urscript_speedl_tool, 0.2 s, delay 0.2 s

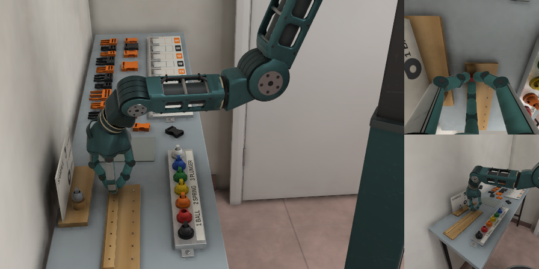R -195 704 973, 0 100 0, 91 0 -41, 9, tips 0 -12 153, 11 6 153, -11 6 152. Base. Camera 738, 0 51 86, 100 0 0

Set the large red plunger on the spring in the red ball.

speedl(in_tool([0.000, 0.000, -0.002, 0.00, 0.00, 0.00]), a=5)
rq_move(255)
set_thumb([0.000, -0.006, 0.003])
set_index([0.006, 0.003, 0.005])
set_middle([-0.008, 0.004, 0.003])
set_base([0.000, 0.000, 0.00])
